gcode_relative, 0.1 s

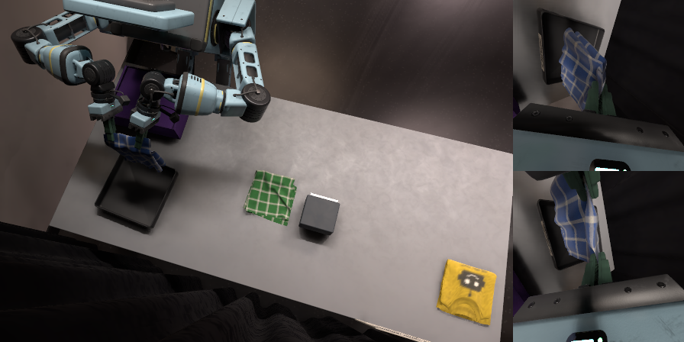R 587 -31 1065, 69 16 -71, 71 1 70, 3. L 591 71 1072, 68 -22 -70, 71 0 70, 3. Base. Camera 899 591 2142, -28 -12 -95, -26 96 -4

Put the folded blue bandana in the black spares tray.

T1 G91 G1 X12.9 Y-3.1 Z-1.5 A-0.1 B0.0 C-0.7 S0.1
T2 G91 G1 X13.7 Y-2.7 Z-1.5 A0.0 B0.1 C-0.7 S0.0
